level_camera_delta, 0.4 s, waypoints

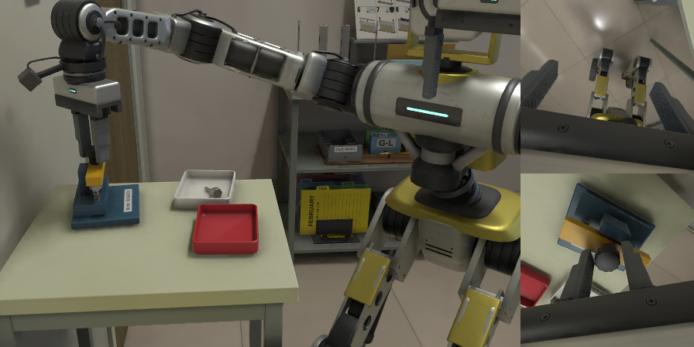R -271 311 842, 0 100 0, -79 0 62, 34. L 251 155 608, 0 100 0, -77 0 64, 110. Base. Camera 418, 0 38 92, 100 0 0

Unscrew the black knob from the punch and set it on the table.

R500498501500543500500 L500500500 B500500500
